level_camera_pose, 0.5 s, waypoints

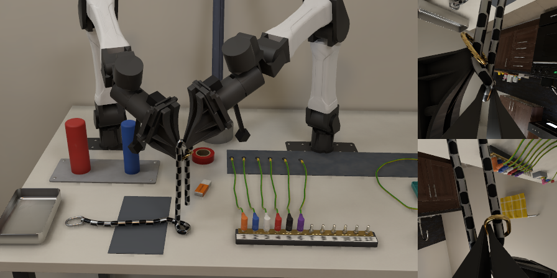R -59 546 924, 75 41 -51, 56 1 83, 4. L -35 502 908, -79 44 -42, 47 0 -88, 10. Camera 710, 0 48 88, 100 -1 0
R485637481575541449556501583004 L491626477421544458547500412010

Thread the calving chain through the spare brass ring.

R485637481575541448556501583000 L491625477421545458547500412031
